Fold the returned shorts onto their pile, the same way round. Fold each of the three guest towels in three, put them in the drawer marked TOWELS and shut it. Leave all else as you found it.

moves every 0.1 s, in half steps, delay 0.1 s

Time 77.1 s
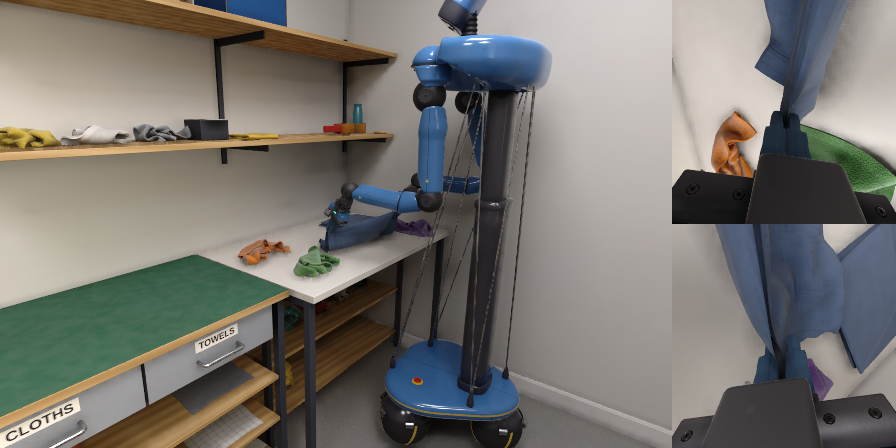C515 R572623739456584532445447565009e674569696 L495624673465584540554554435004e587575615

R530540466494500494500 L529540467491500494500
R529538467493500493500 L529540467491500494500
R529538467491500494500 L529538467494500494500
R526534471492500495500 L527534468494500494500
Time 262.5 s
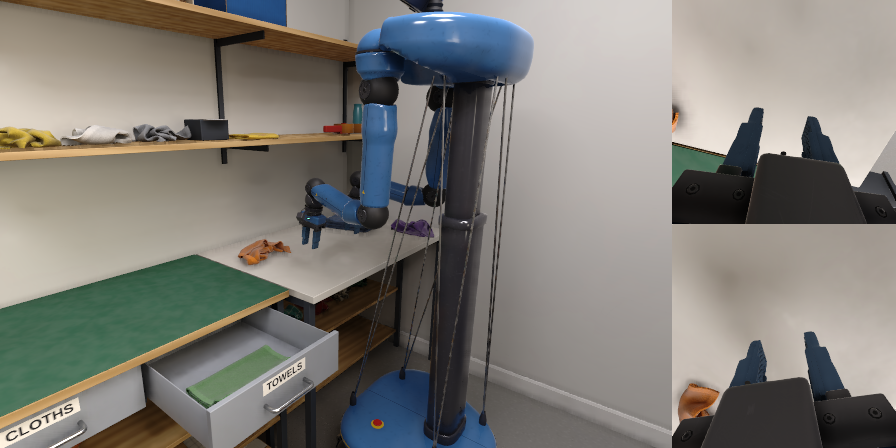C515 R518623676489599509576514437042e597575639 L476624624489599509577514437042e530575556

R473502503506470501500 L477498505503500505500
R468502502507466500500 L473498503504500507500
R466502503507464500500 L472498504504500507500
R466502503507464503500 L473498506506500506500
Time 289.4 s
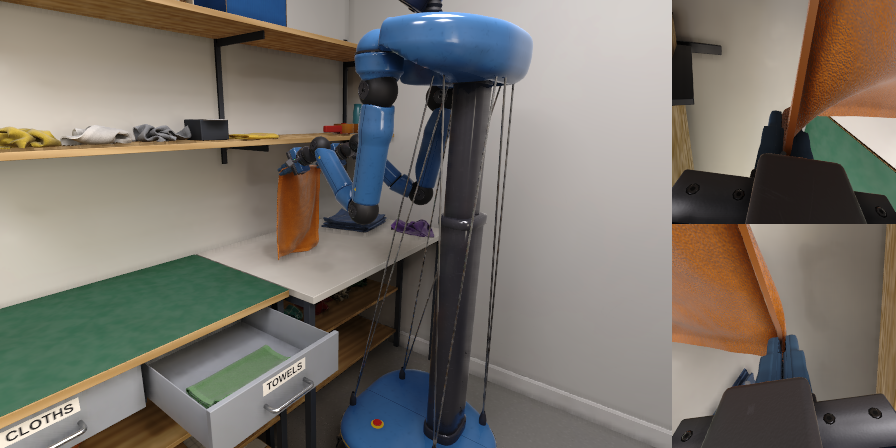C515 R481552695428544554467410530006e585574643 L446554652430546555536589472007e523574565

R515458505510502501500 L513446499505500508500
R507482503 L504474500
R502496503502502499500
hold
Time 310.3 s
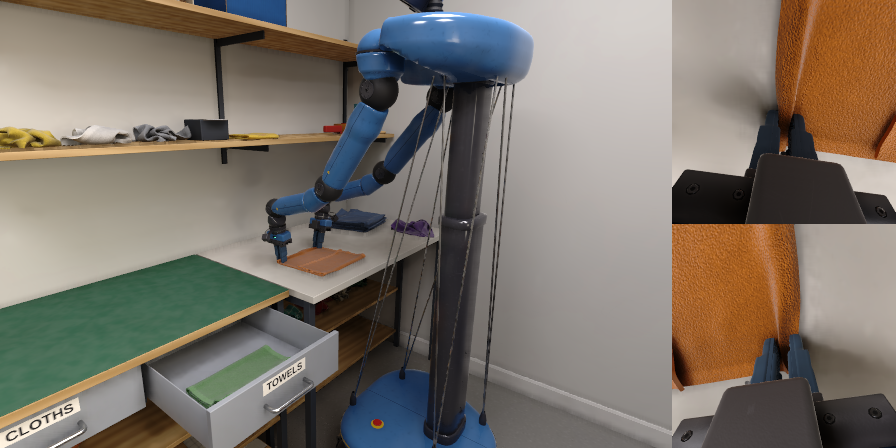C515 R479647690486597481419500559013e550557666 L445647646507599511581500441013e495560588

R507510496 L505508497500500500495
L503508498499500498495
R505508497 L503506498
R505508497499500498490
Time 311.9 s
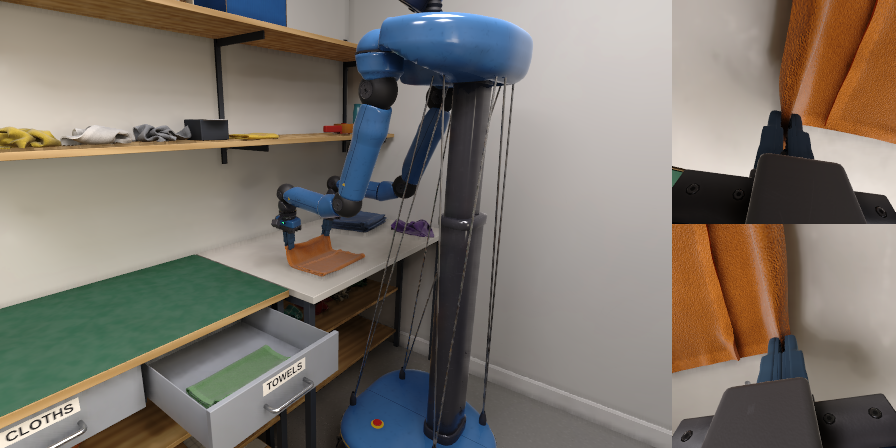C515 R489629683481597488420492559004e572570653 L455630639500599515580509441008e512571573

R543484470 L539484472502500503500
R540486469502500503500 L539486472502500503500
R538496471503500505500 L539496472503500505500
R539504472505500504500 L539504472503500505500
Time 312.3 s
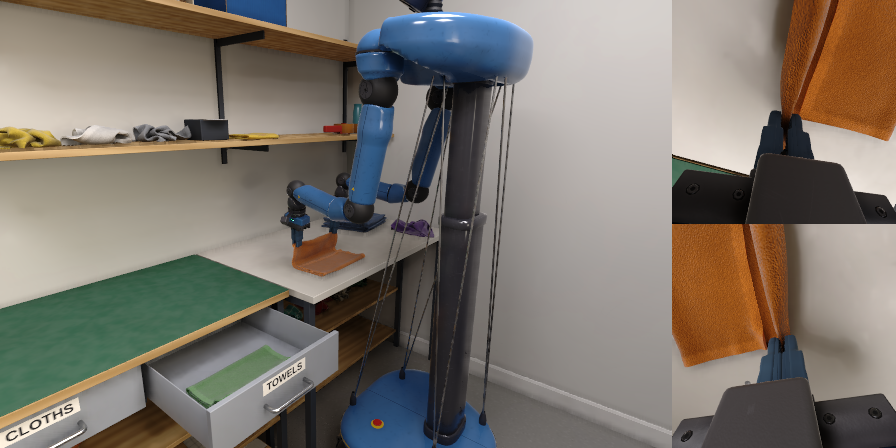C515 R498625676478597490420488559004e582573647 L464626632497598517580513441008e521574565

R539508472505502504500 L539508472502500503500
R539510472505502504500 L537510473502500503500
R534518475505500504500 L532516477503500505500
R529524479 L528524477502500506500
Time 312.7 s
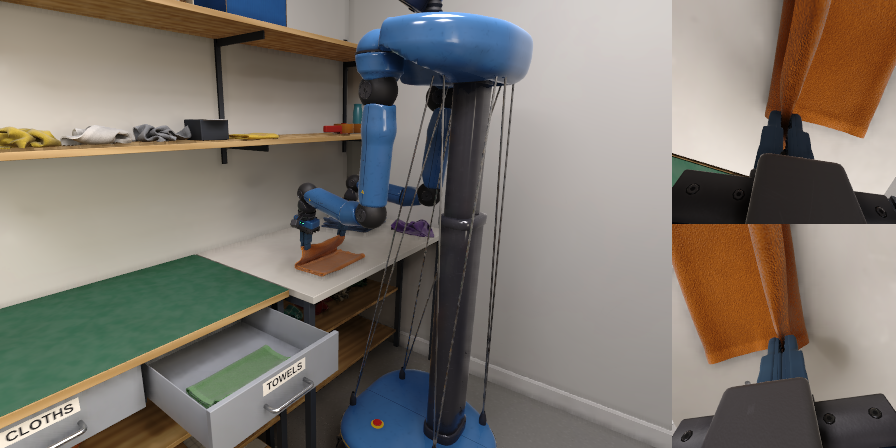C515 R507627670475597494421483559004e594575640 L472627626493598520580517442008e530575556

R527528480502500503500 L527528480500500504500
R524528482505500504500 L525528484502500503500
R520534487505500504500 L517534486503500505500
R515540490505502504500 L512540490503500505500
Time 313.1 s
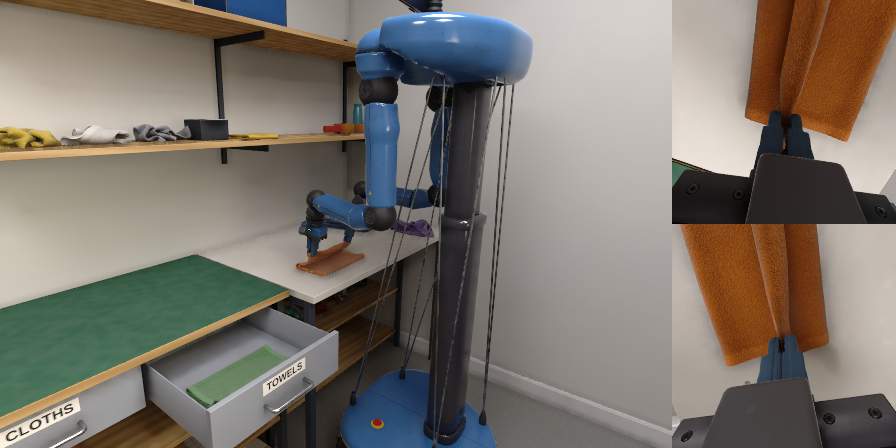C515 R513633666473596497421480558004e603575637 L478633622490597521579521442006e536574548

R511544491505502504500 L512542492503500505500
R509542492505500504500 L510540493503500505500
R505524497 L507524496
hold
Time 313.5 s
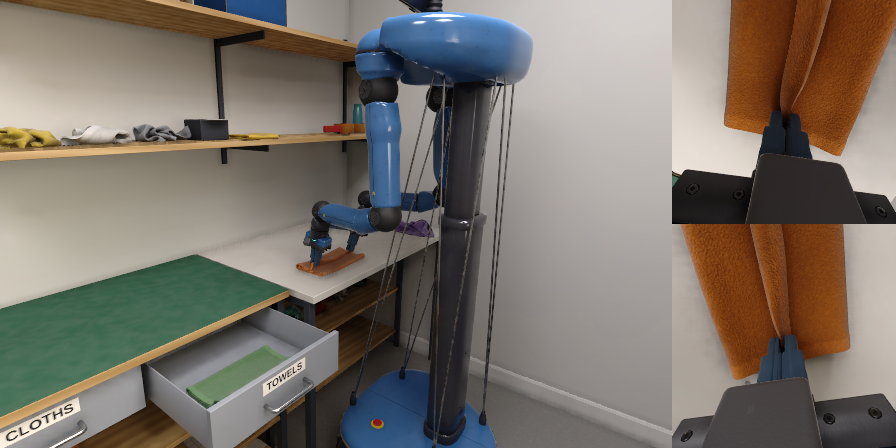C515 R516642663470595500422476558004e607574635 L481642620486596523578525443005e539574545

R503502501
hold
R500500500
hold
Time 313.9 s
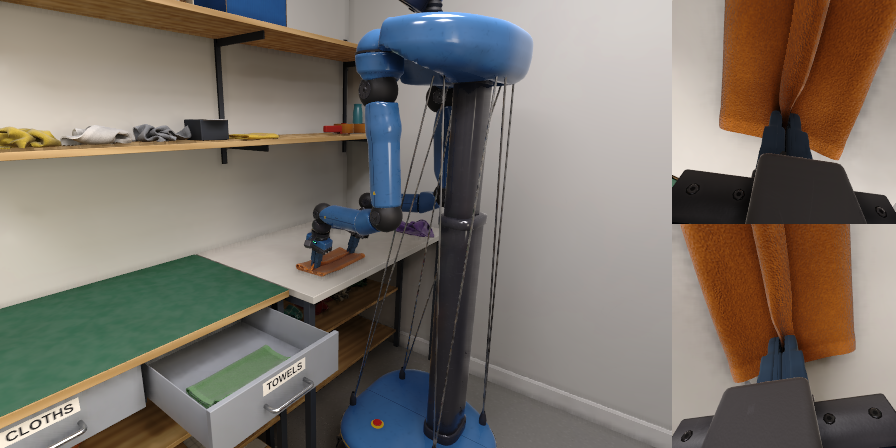C515 R516643663470595501422475558004e608574635 L481643620486596524578526443005e539574544

R503498498 L502500496
R508498495 L507498493
R510498493500500500518 L510498493500500500516
L507500496
R501500497
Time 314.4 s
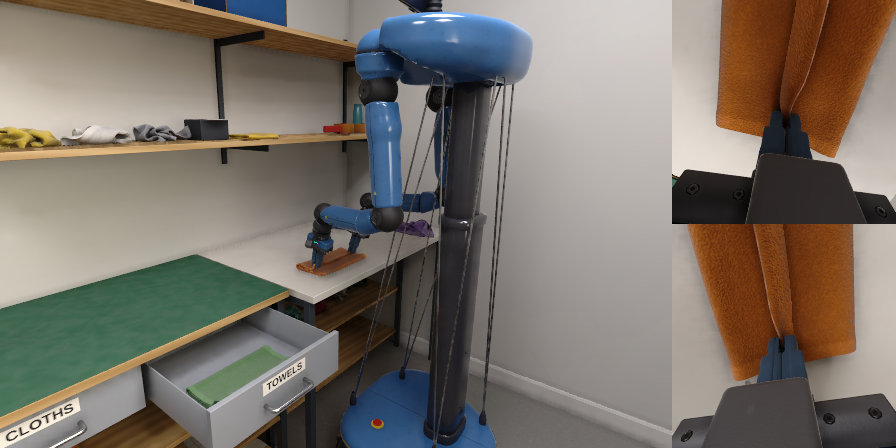C515 R518643663470595501422475558004e609574635 L482643619486596524578526443005e540574543

hold
R500500500
hold
hold
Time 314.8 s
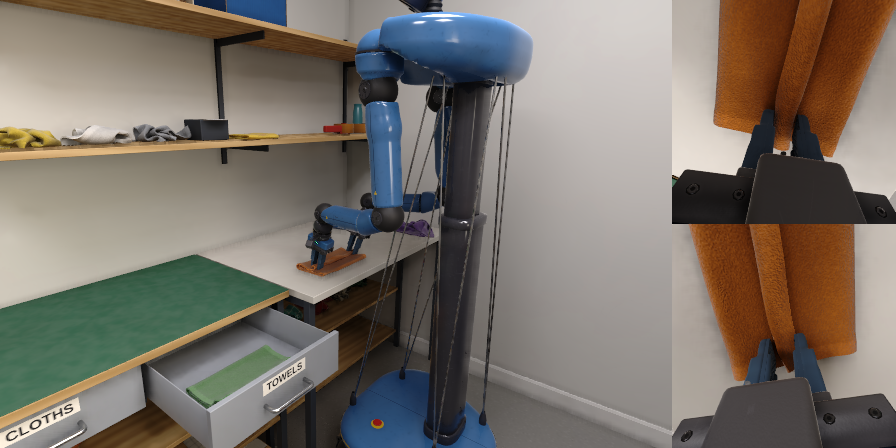C515 R518643662470595501422475558022e609574635 L483643619486596524578526443021e540574543

R502498499 L502500499
R505498497 L505498497
R510498493 L510498493
R515498490501502497500 L517496489497500499500
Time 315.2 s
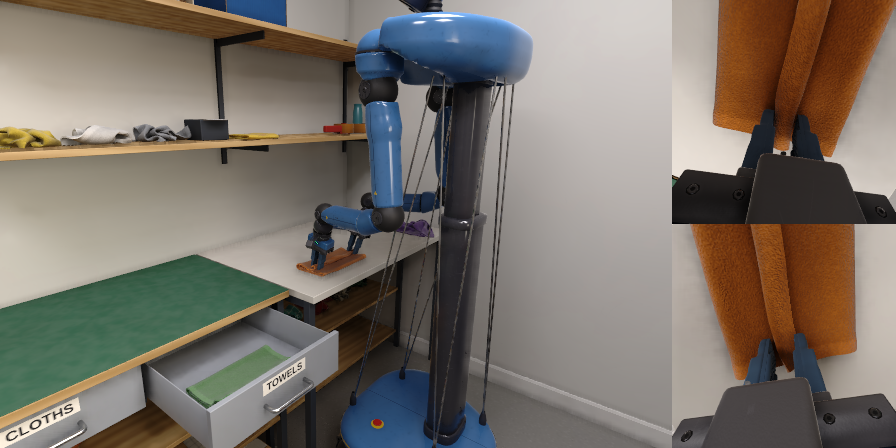C515 R518643662470595501422475558022e610574634 L483643618486596524578526443021e540574542

R523496485504502488500 L523496485492500498500
R527496480505502482500 L527496480486500497500
R527496480505504482500 L529494479486498497500
R517494489505504485534 L520492487488498496534
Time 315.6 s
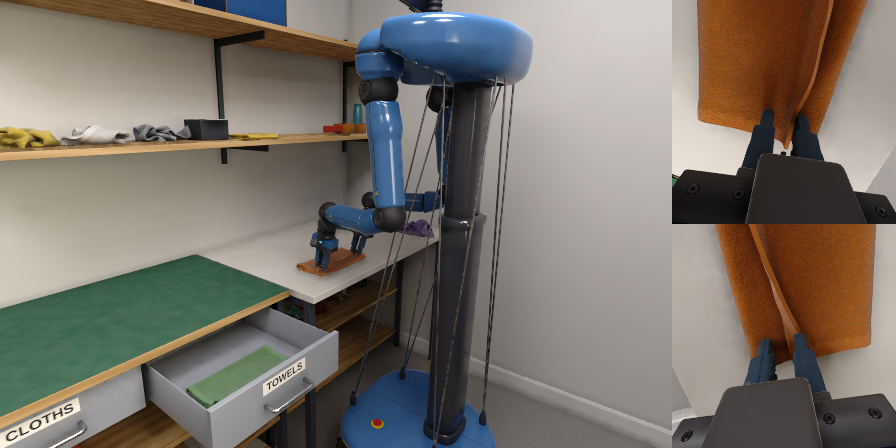C515 R523642659477597503421480558022e612574635 L488642615487597518578521441021e541573540

R500492500504502488500 L503492498491498497500
R488492508503500491500 L494492506492498498500
R485492510502500492500 L491494508493500500500
R488494508501502494500 L492494505494500499500
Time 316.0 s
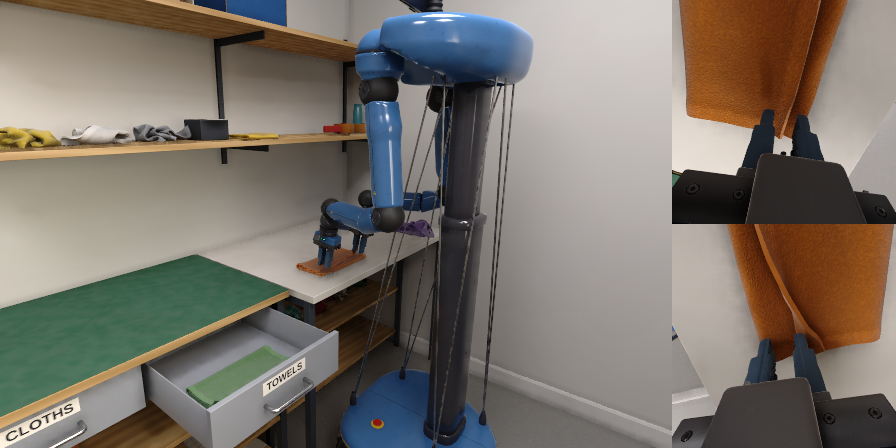C515 R524640658487599507421485559023e609574636 L490640614488599510580515441021e540573541

hold
R500498500
hold
hold
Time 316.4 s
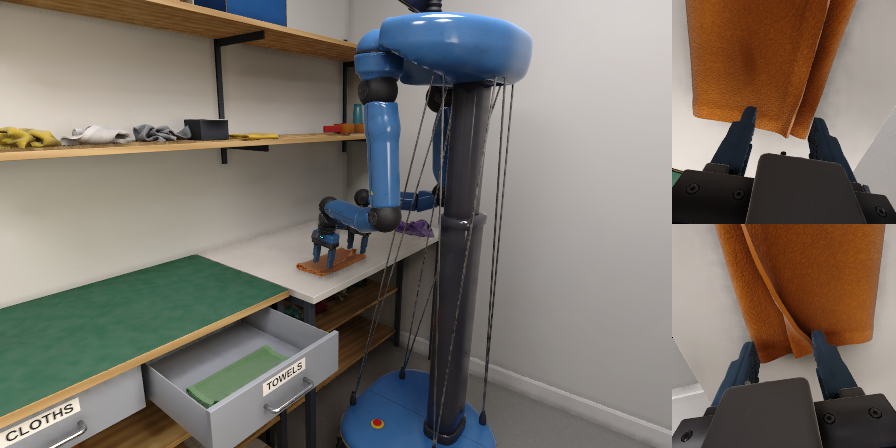C515 R522640659489599508421487560056e607574637 L489639615489599508580513441055e538574543

hold
hold
hold
R496496505493500490500
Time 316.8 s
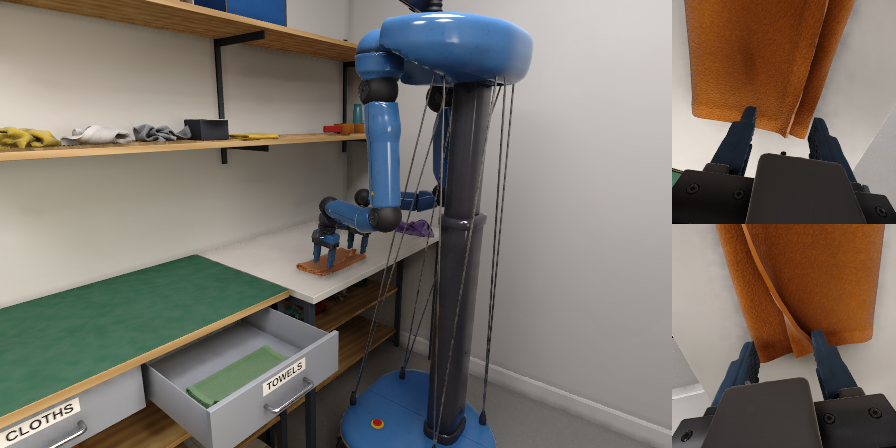C515 R522640659489599508421487560056e607574637 L489639615489599508580514441055e538574543

R492494510485500481500
R489492512483498478500
R489492512483500478500
R489500509482500476500
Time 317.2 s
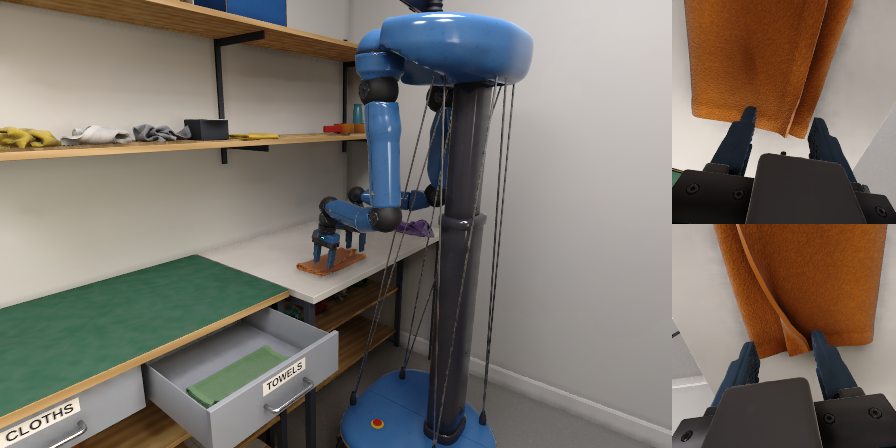C515 R521639661500600499420501560056e597575639 L489639614489599508580514441055e538574543

R493510507482500476500
R496514505481500474500
R498512504482500476500
R506506498486500483500
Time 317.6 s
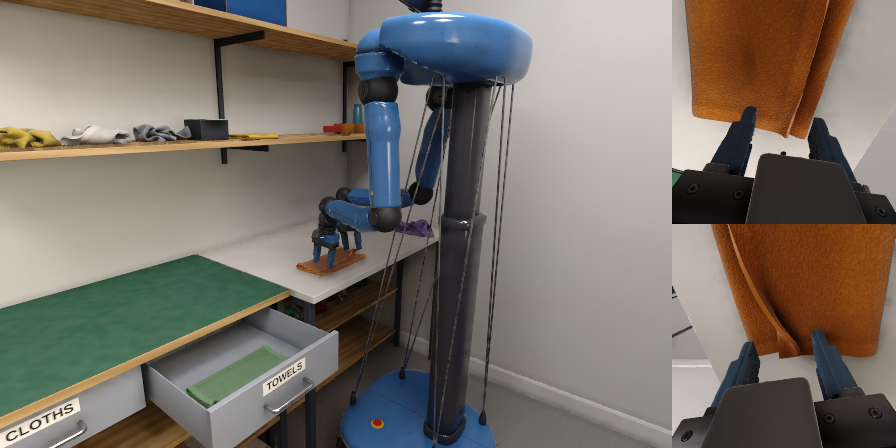C515 R519640662519597485422524558056e583573644 L489639615489599508580514441055e538574543

R516502487493500490500
R521500484496500493500
R521500484496500493500
R519500485
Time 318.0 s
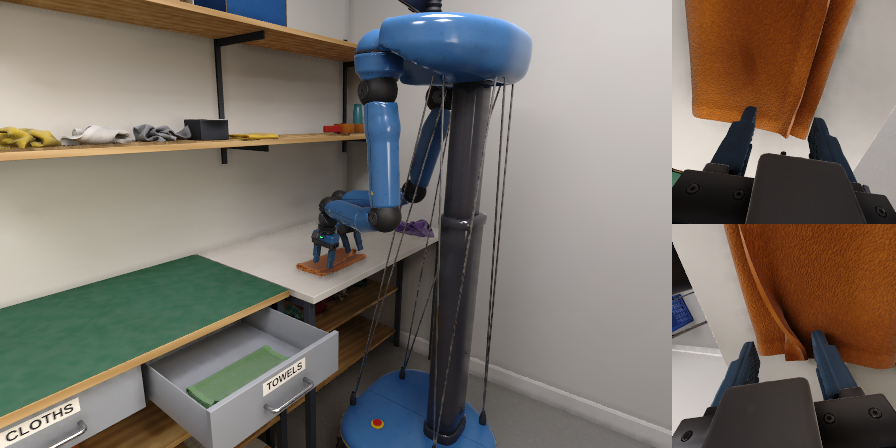C515 R522641661529593478425536556056e579573646 L489639615489599508580513441055e538574543

R516498487
R514498489
R515498490
R515498490
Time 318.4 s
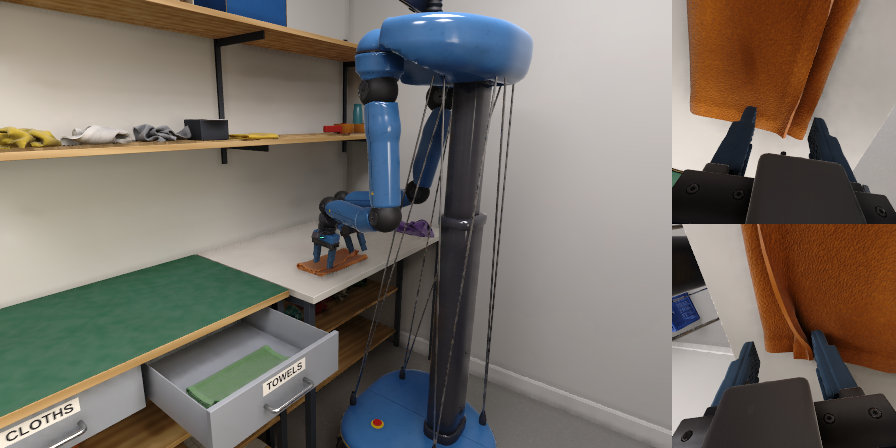C515 R525641658530592477426538556056e582573645 L489639615489599508580514441055e538574543

R514496489
R516496487502500503500
R516496487505500508500
R516496487508500512500
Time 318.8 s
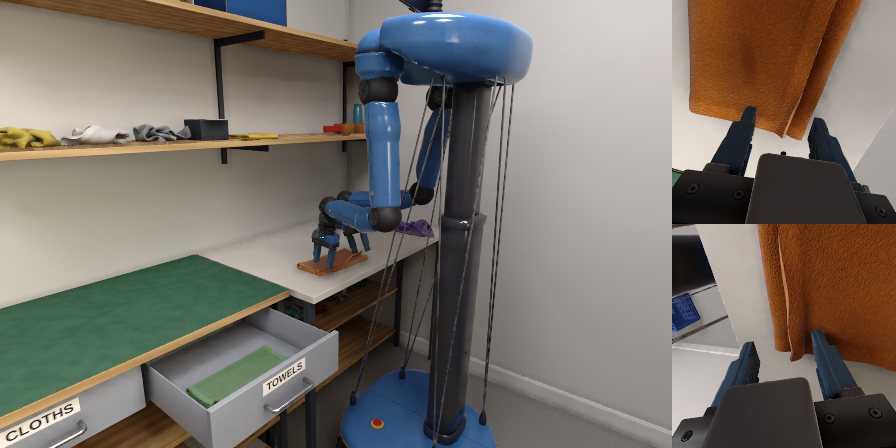C515 R529640655529593478426537556056e586574643 L489639615489599508580514441055e538574543

R511494491510500512500
R495492503514500517500
R477490515517500522500
R470490520518500524500
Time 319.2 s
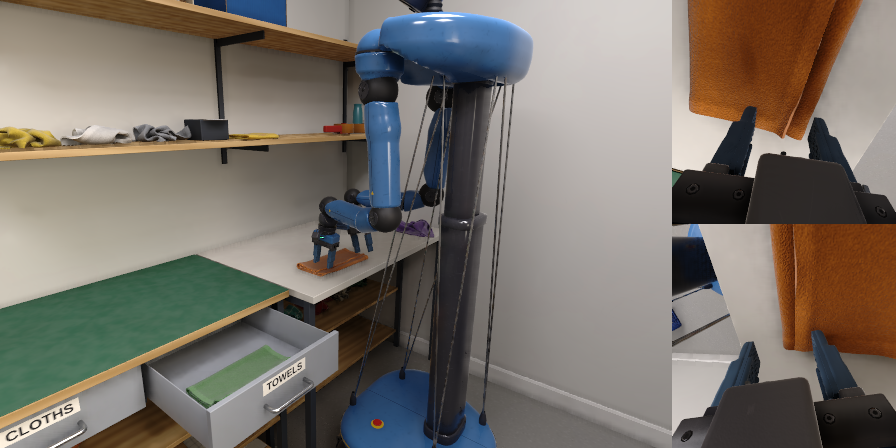C515 R530639654519597485422524558056e595575640 L489639615489599508580514441055e538574543

R470492520518500524500
R480498513517500522500
R487504509515500519500
R493508507514500517500
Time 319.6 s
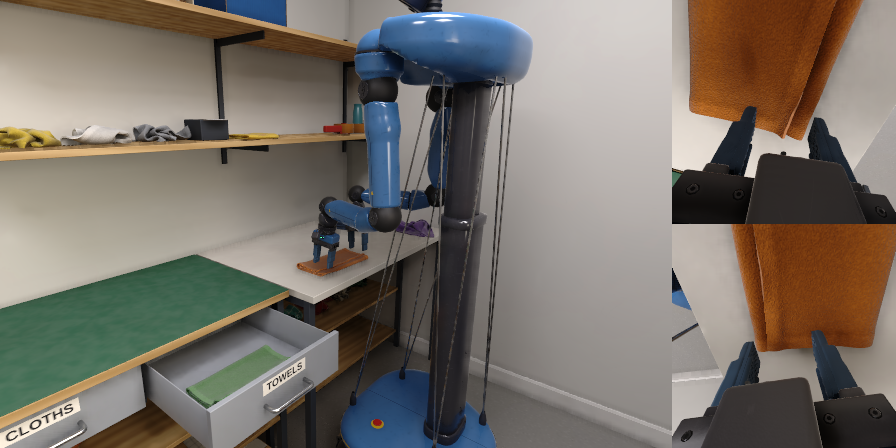C515 R524637658501600499420502560056e601575638 L489639615489599508580513441055e538574543

R492508505512500518500
R495506503508500512500
R498502501
hold
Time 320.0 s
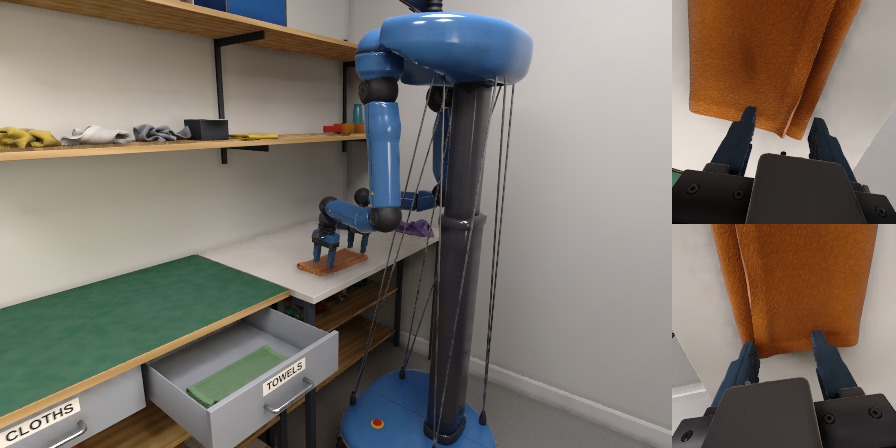C515 R523639659490599507421487560056e606574637 L489639615489599508580514441055e538574543

hold
R507502493500504500503 L500502500500506500504
R515506486500510500500 L498506501500510500500
R518506484500512500500 L497508499500510500500
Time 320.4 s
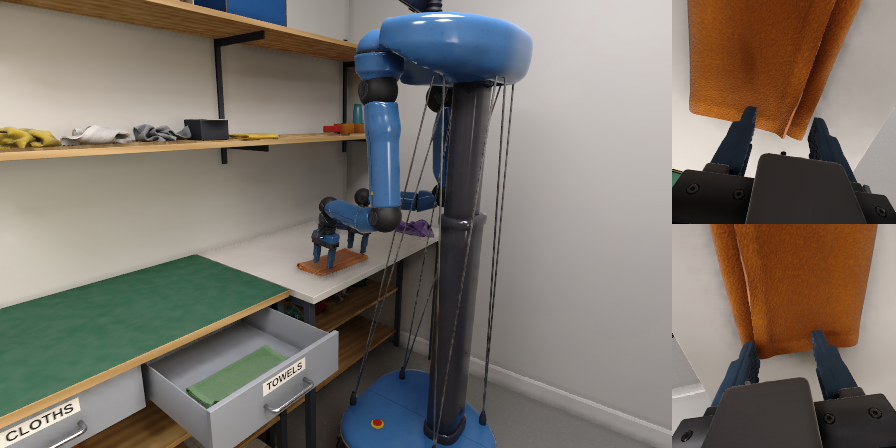C515 R523639659490599508422487561056e607574637 L489640615489599508579514440055e538574543

R517506486500510500500 L497506499500510500500
R511510491500506500500 L497508499
R502514496 L499512498500502500500
R500516500 L500514500
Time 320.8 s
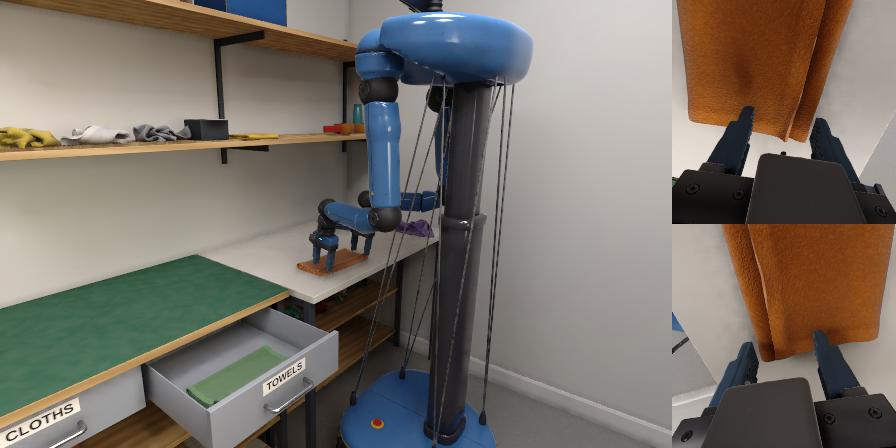C515 R526641656490599509426487566059e610574637 L488641615490599509574513435059e538574543

R498516501 L500514500
R500514500 L500514500
R500514500 L500512500
R500508500 L500506500
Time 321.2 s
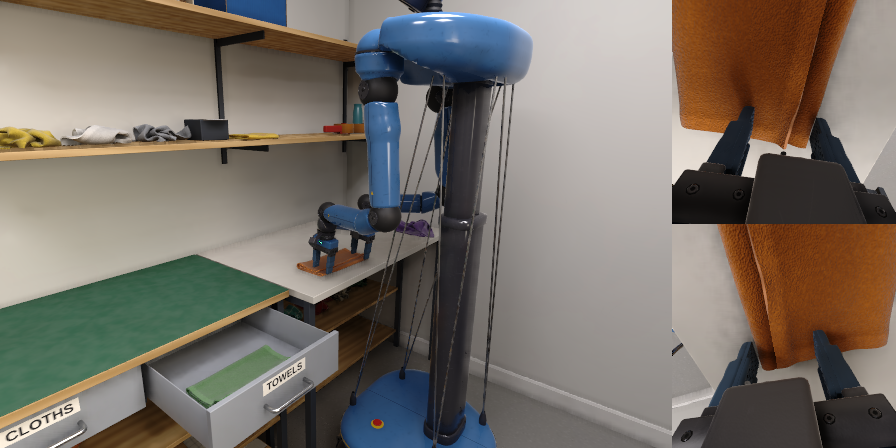C515 R526645656490599508426487566059e610574637 L488645614490599509574513434059e538574544

hold
R500500500500500500497
hold
hold
R500500500500500500496
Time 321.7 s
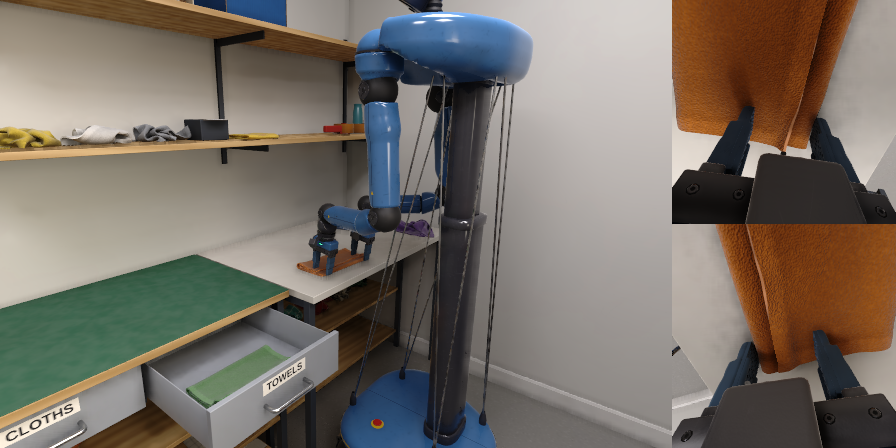C515 R526646656490599508426487566059e610574637 L488646614490599509574513434059e538574544

hold
R502500499500500500503
hold
hold
hold
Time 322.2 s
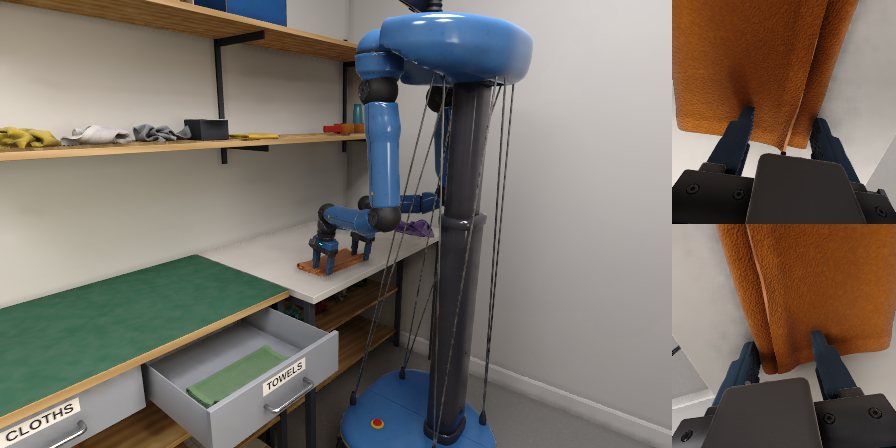C515 R526646656490599509426487566055e610574637 L488646614490599509574513434059e538574544

R500500500 L500502500
R500502500
R498504501 L500502500
L500502500
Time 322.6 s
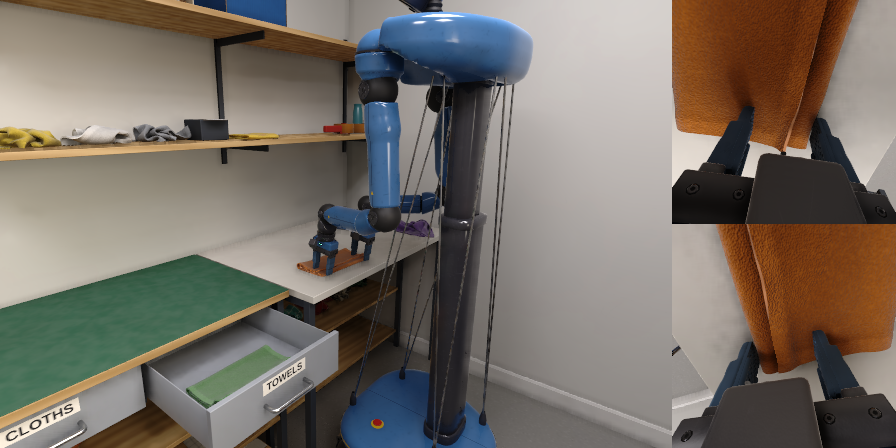C515 R526646656490599509426487566058e610574637 L488646614490599509574513434059e538574544

R500502500 L500504500
R500502500
R498504501500500500495 L499502503500500500495
L498502504
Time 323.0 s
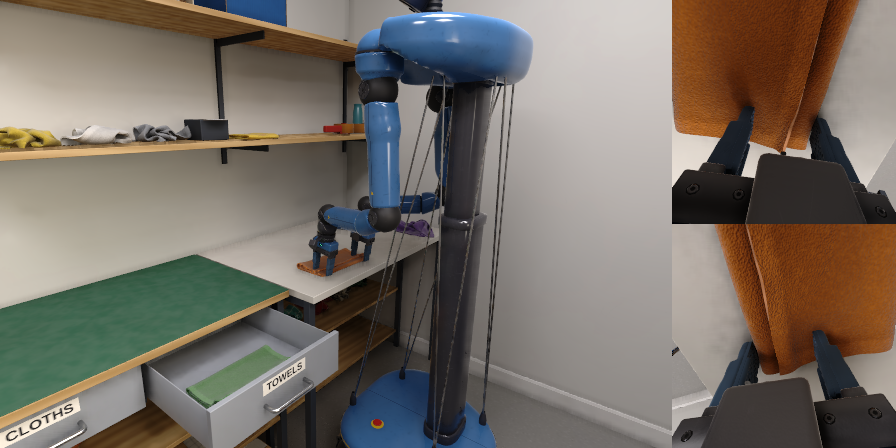C515 R526647656490599509426487566058e610574637 L488646614490599509574513434059e538574544

R497502502500500500490 L497502502500500500490
R496502505 L495502503
R496504505500500500490 L495504503500500500490
R497504502499500498496 L497504502500500500496
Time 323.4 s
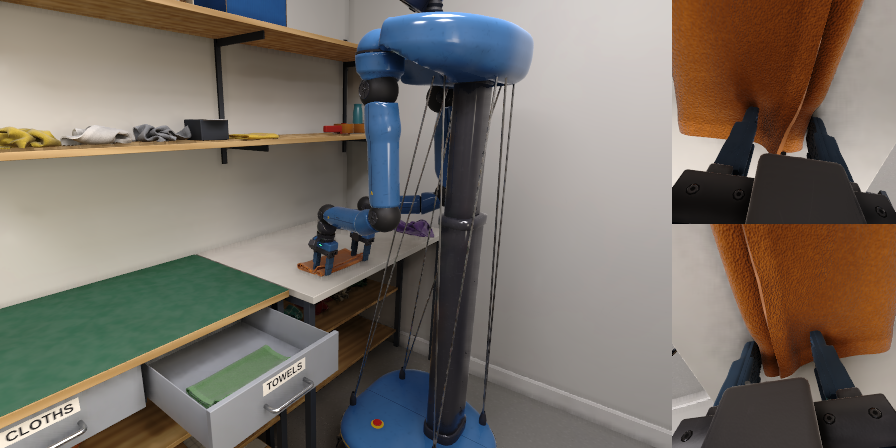C515 R526647656490599509426487566048e609574637 L488647615490599509574514434049e537574545

R497504502499500498490 L497502502500500500490
R499504503500500500496 L497502502500500500495
R499504503500500500497 L497504502500500500497
L497504502
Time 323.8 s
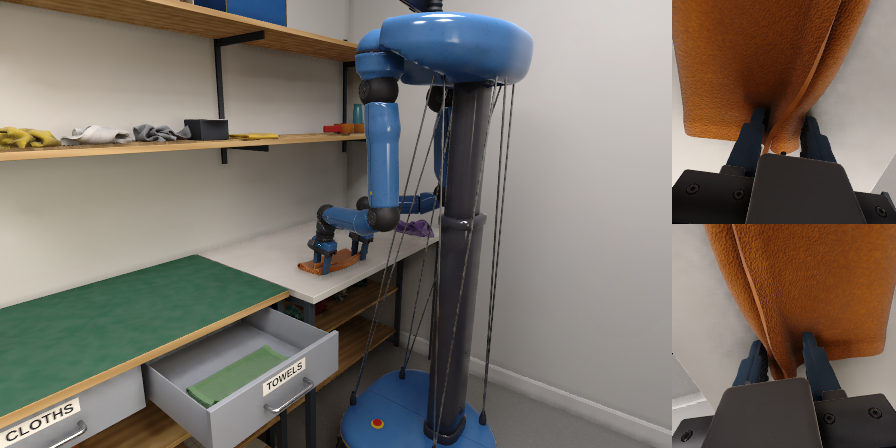C515 R525647657490599509426486566038e608574637 L487647616489599509574514434039e537574545

R498504504499500498490 L497504502499500498492
R498504504 L497504502
R498506504499500498497 L498506501500500500496
L497504502500500500500
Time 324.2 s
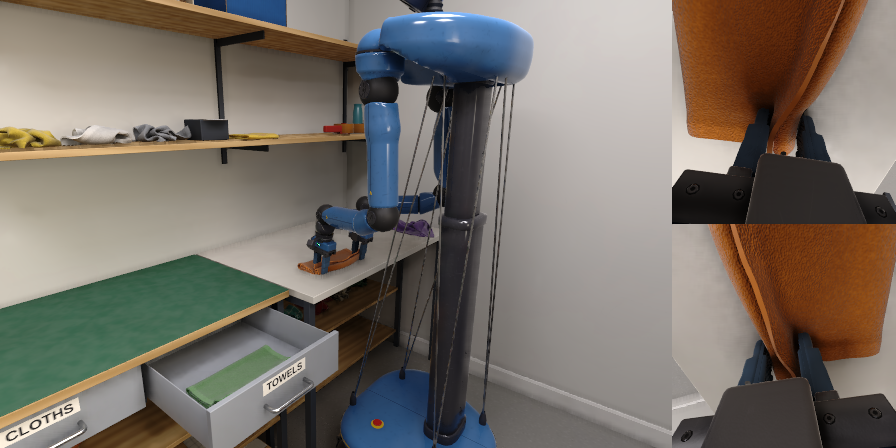C515 R524647657490599509426487566030e607574637 L486647616490599509574514434031e537574546

R498504501500500500495 L498504501499500498495
R497504502 L497506502
R498506504499500498495 L497506502499500498494
R498506504 L497504502
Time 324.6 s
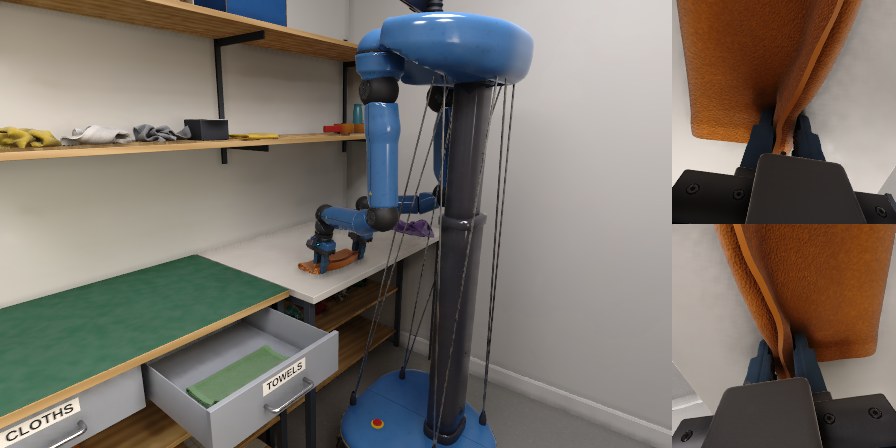C515 R524647658489599509426486566022e607574637 L485647617489599509574514434023e536574547

R497506502499500498495 L498506501499500498493
R497506502 L497506502
R498506504499500498492 L497506502499500498492
R498506504499500498492 L497506502500500500492
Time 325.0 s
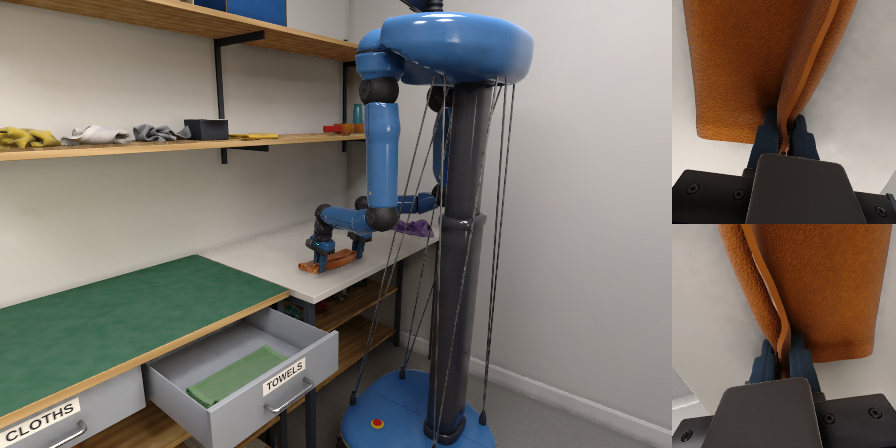C515 R523647658490599509426487566016e606574637 L485646617490599510574514434015e536574547

R497506502500500500493 L498506501500500500494
R498506501500500500493 L498506501499500498494
R501506502499500498494 L497508499499500498494
hold
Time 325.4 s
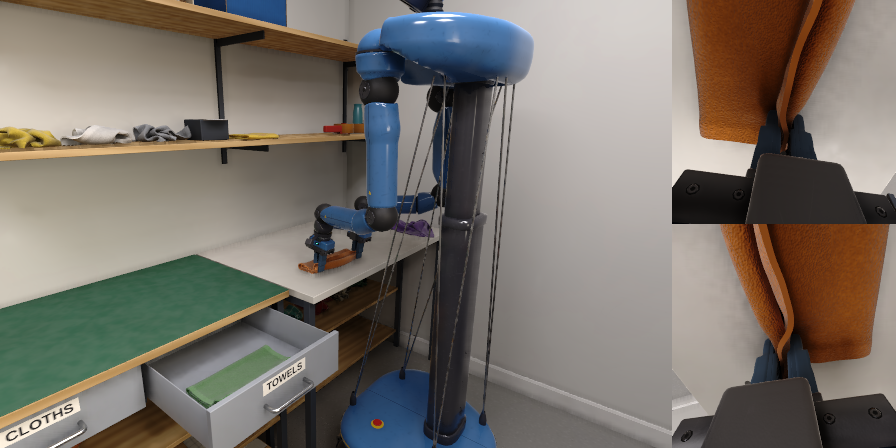C515 R523647659490599509426486566013e606574637 L485646618490599510574514434012e535574548

L500506500
hold
hold
hold
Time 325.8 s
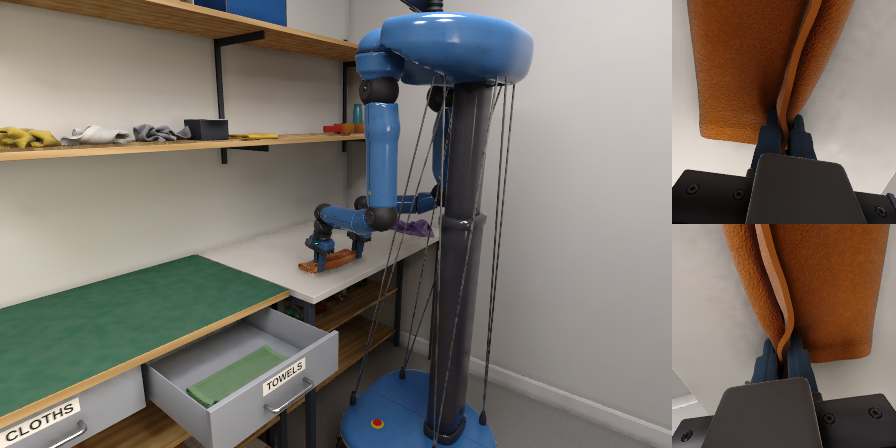C515 R523647659490599509426487566013e605574637 L484646618490599510574514434011e535574548

hold
hold
R493486507 L494488506
R487466513 L489470512
R485456517 L486460516
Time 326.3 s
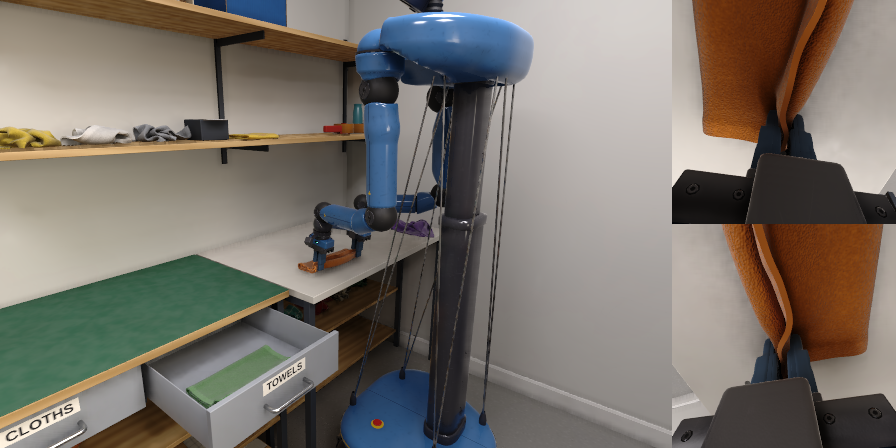C515 R522644660490599509426487566012e605575637 L484644619490599510574514434011e535575548

R486452516 L486454516
R485450517501498502500 L486450516501498502500
R483446521502498503500 L488446518502498503500
R483444521502498503500 L486444519502498503500
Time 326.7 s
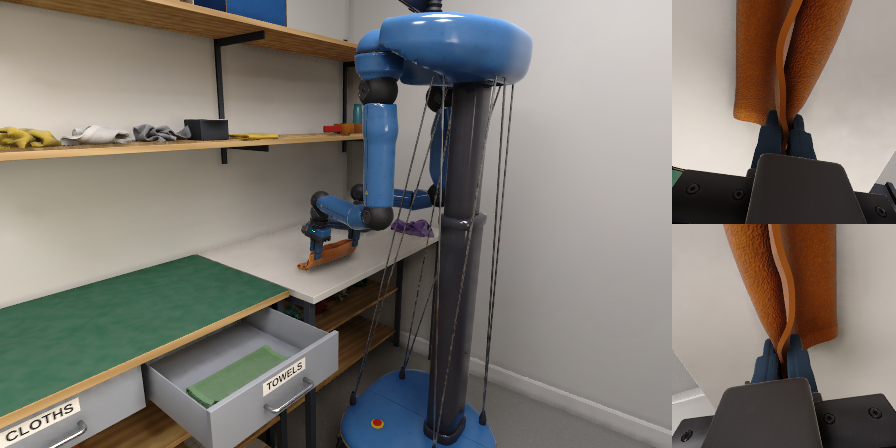C515 R518633664489599509426486566012e602575638 L481634622489599510574515435011e533575551

R481444522505498504500 L485444517502498503500
R481444522506496506500 L488444515503496505500
R481442519506494506500 L490442511505494508500
R481442519507494507500 L492442510507494507500
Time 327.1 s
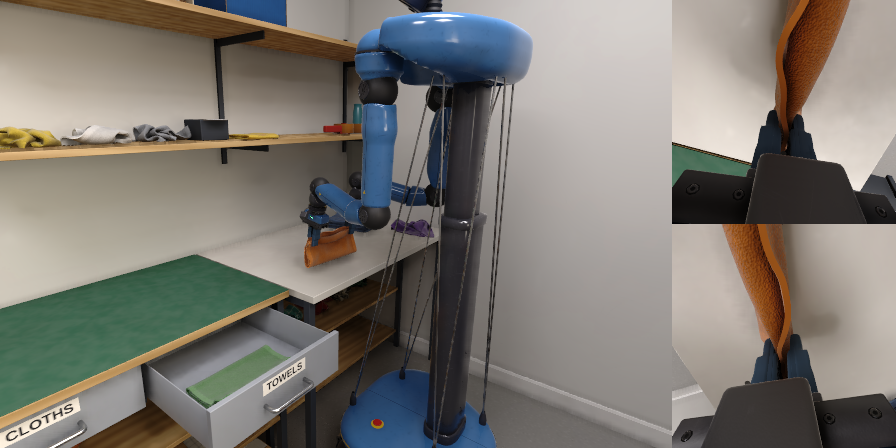C515 R514621668486598511425482563012e599575639 L478621626486598512575519437011e531575554

R483446518507496507500 L494446509506496506500
R490468511 L497466507503498505500
R495490503501498502500
hold
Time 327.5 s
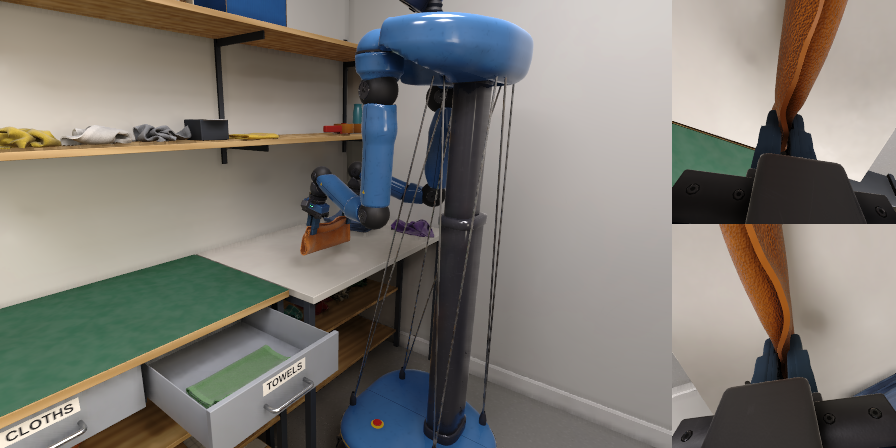C515 R511612671482597514424477561012e596575639 L477612627481597514576524439011e531575555

R500500500
hold
L501500497501498502500
hold
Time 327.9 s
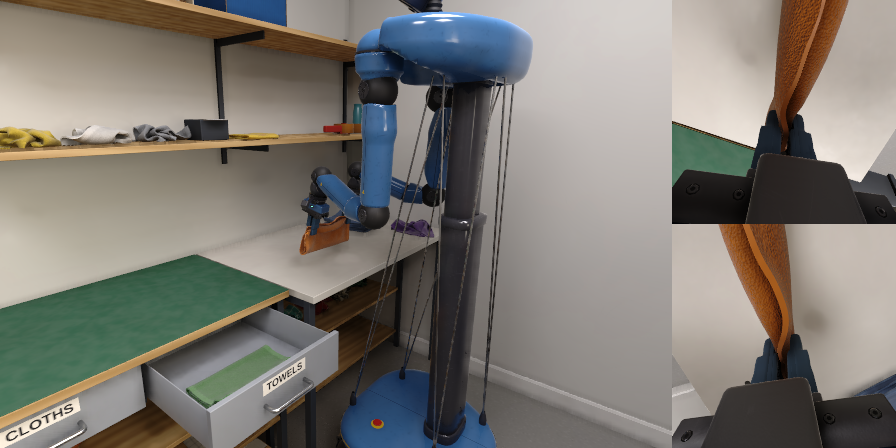C515 R511612671481597514424477560012e596575639 L477612627481597514576524439011e531575555

hold
hold
hold
hold
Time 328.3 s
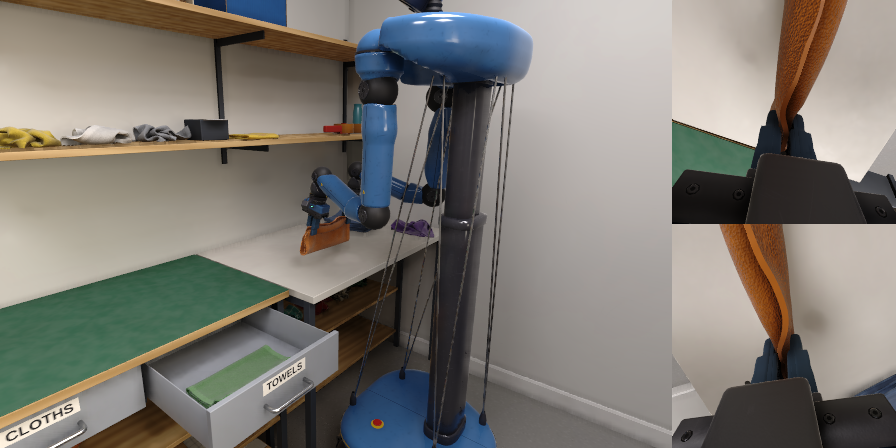C515 R511612671481597514424477560012e596575639 L477612627481597514576524440011e531575554

hold
hold
hold
hold
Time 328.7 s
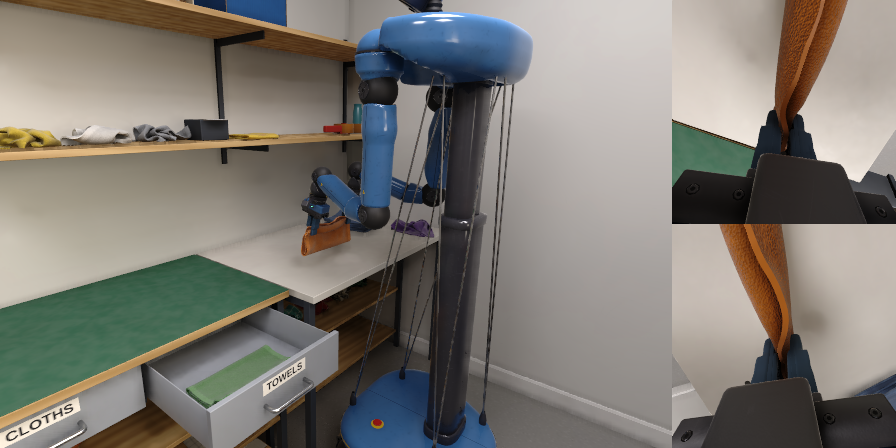C515 R511612671481597514424477560012e596575639 L477612627481597514576524440011e531575554

hold
B497502500
B491507500
B483512500
